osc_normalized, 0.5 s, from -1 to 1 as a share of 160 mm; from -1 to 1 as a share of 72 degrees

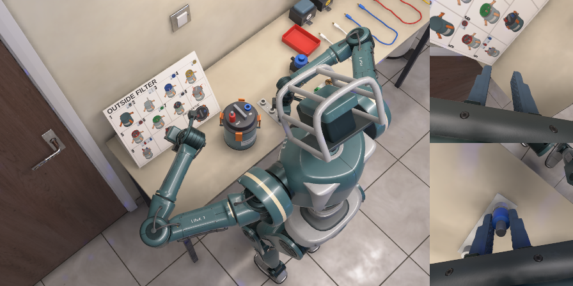R 340 -184 42, -1 2 -100, -74 67 2, 22. L 436 263 263, 54 5 -84, -76 -41 -51, 30. Base. Camera -219 553 1655, 36 -25 -90, -65 -76 -5

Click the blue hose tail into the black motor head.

[0.003, 0.004, 0.029, -0.007, 0.008, -0.788, 1.00, 0.000, 0.000, 0.000, 0.000, 0.000, 0.000, 0.46, 0.000, 0.000, 0.000]
